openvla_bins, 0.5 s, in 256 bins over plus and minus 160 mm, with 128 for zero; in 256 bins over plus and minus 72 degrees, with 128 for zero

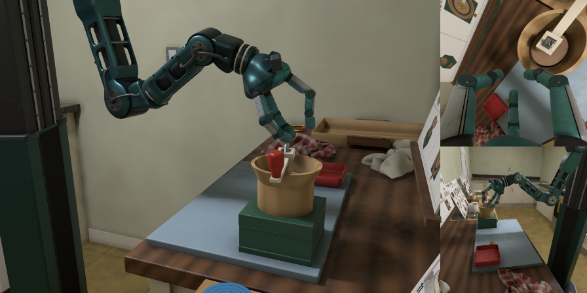R 145 -33 738, 50 87 0, -81 46 37, 43, tips 0 -30 152, 26 15 152, -26 15 153. Base. Camera 380, -2 -96 -27

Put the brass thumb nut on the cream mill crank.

153 152 206 116 109 126 74 128 128 128 128 128 128 128 128 128 128 128 128
